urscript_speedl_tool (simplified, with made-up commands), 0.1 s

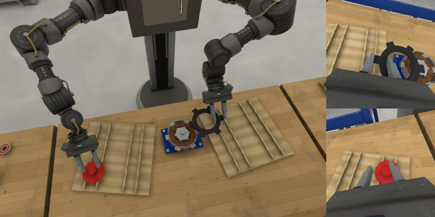R -309 740 147, 22 68 -70, -95 0 -30, 48. L 226 710 348, 17 67 -72, -98 5 -18, 35. Base. Camera 833, -2 87 49, 100 2 0

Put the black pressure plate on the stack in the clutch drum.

right: speedl(in_tool([-0.007, 0.028, 0.002, 0.00, 0.00, 0.00]), a=5)
right: rq_move(144)
left: speedl(in_tool([-0.005, 0.007, -0.008, 0.00, 0.00, 0.00]), a=5)
left: rq_move(255)
set_base([0.000, 0.000, 0.00])
